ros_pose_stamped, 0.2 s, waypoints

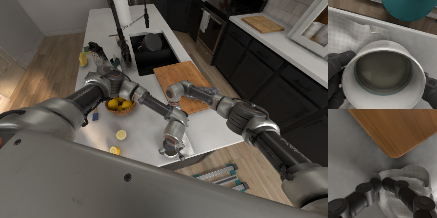R 499 56 27, -19 -8 -98, 3 -100 7, 0, tips 0 -10 146, 23 93 137, 0 7 148, -23 92 137. L 313 28 36, 0 0 -100, -65 76 0, 81, tips 0 52 145, 23 -41 147, 0 -47 147, -23 -42 147. Base. Head 15 56. Camera 118 18 723, 54 14 -83, 26 -97 0
right_pose: {position: {x: 0.4989, y: 0.0557, z: 0.0274}, orientation: {x: 0.995, y: 0.011, z: -0.097, w: 0.037}}
right_gripper: {position: 0.0000}
right_thumb: {thumb_x: 0.0000, thumb_y: -0.0098, thumb_z: 0.1461}
right_index: {index_x: 0.0230, index_y: 0.0935, index_z: 0.1369}
right_middle: {middle_x: 0.0000, middle_y: 0.0070, middle_z: 0.1483}
right_ring: {ring_x: -0.0230, ring_y: 0.0923, ring_z: 0.1375}
left_pose: {position: {x: 0.3133, y: 0.0284, z: 0.0357}, orientation: {x: -0.344, y: 0.939, z: 0.000, w: 0.001}}
left_gripper: {position: 0.0810}
left_thumb: {thumb_x: 0.0000, thumb_y: 0.0517, thumb_z: 0.1445}
left_index: {index_x: 0.0230, index_y: -0.0414, index_z: 0.1467}
left_middle: {middle_x: 0.0000, middle_y: -0.0469, middle_z: 0.1465}
left_ring: {ring_x: -0.0230, ring_y: -0.0415, ring_z: 0.1467}
base: {forward: 0.0000, left: 0.0000, turn_left: 0.000}
head: {pan: 0.260, tilt: 0.979}

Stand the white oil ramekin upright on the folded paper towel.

right_pose: {position: {x: 0.4985, y: 0.0570, z: 0.0225}, orientation: {x: 0.995, y: 0.010, z: -0.097, w: 0.037}}
right_thumb: {thumb_x: 0.0000, thumb_y: -0.0027, thumb_z: 0.1434}
right_index: {index_x: 0.0230, index_y: 0.0959, index_z: 0.1348}
right_middle: {middle_x: 0.0000, middle_y: -0.0027, middle_z: 0.1446}
right_ring: {ring_x: -0.0230, ring_y: 0.0926, ring_z: 0.1375}
left_pose: {position: {x: 0.3134, y: 0.0287, z: 0.0348}, orientation: {x: -0.344, y: 0.939, z: 0.002, w: 0.001}}
left_gripper: {position: 0.0661}
left_thumb: {thumb_x: 0.0000, thumb_y: 0.0339, thumb_z: 0.1441}
left_index: {index_x: 0.0230, index_y: -0.0308, index_z: 0.1458}
left_middle: {middle_x: 0.0000, middle_y: -0.0310, middle_z: 0.1456}
left_ring: {ring_x: -0.0230, ring_y: -0.0309, ring_z: 0.1457}
